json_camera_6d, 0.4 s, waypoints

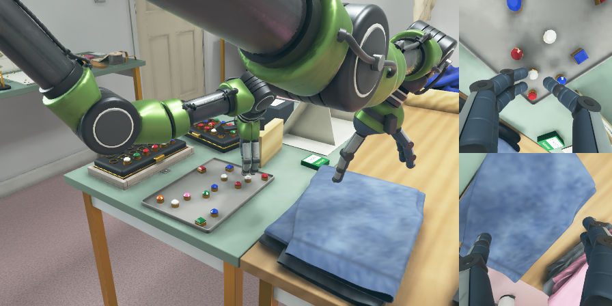R 284 27 751, 12 82 55, 97 -22 12, 126, tips 0 -75 146, 12 74 147, -12 74 147. L 47 35 1005, 0 91 42, -17 -41 90, 21, tips 0 20 145, 12 -19 146, -12 -18 147. Camera 503, -1 -91 -42
{"right": {"position": [0.284, 0.027, 0.751], "rotation": [-0.222, -0.520, 0.825, 0.967, -0.225, 0.118], "gripper": 0.126, "thumb": [0.000, -0.075, 0.146], "index": [0.012, 0.074, 0.147], "middle": [-0.012, 0.074, 0.147]}, "left": {"position": [0.047, 0.035, 1.005], "rotation": [-0.985, 0.075, -0.154, -0.171, -0.412, 0.895], "gripper": 0.021, "thumb": [0.000, 0.020, 0.145], "index": [0.012, -0.019, 0.146], "middle": [-0.012, -0.018, 0.147]}}

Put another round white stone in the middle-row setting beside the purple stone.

{"right": {"position": [0.283, 0.027, 0.751], "rotation": [-0.222, -0.520, 0.825, 0.967, -0.225, 0.118], "gripper": 0.126, "thumb": [0.000, -0.075, 0.146], "index": [0.012, 0.074, 0.147], "middle": [-0.012, 0.074, 0.147]}, "left": {"position": [0.048, 0.045, 1.009], "rotation": [-0.985, 0.075, -0.155, -0.172, -0.414, 0.894], "gripper": 0.022, "thumb": [0.000, 0.020, 0.146], "index": [0.012, -0.019, 0.146], "middle": [-0.012, -0.019, 0.146]}}
